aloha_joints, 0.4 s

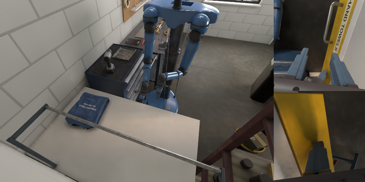R joints -20 3 80 -10 -50 -73, 550 -75 752, 56 7 -83, -82 -10 -56, 0. L joints -24 3 109 -6 -102 -60, 454 71 877, 20 2 -98, 97 12 20, 46. Torso joints 707. Base. Camera 1305 305 1902, -59 -33 -74, -47 88 -2
[-0.426, 0.047, 1.909, -0.107, -1.780, -1.053, 0.49, -0.349, 0.055, 1.396, -0.169, -0.874, -1.274, 0.00, 0.707, 0.000, 0.000, 0.000]

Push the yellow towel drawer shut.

[-0.422, 0.051, 1.900, -0.104, -1.777, -1.056, 0.49, -0.345, 0.084, 1.368, -0.171, -0.845, -1.280, 0.00, 0.707, 0.000, 0.000, 0.000]
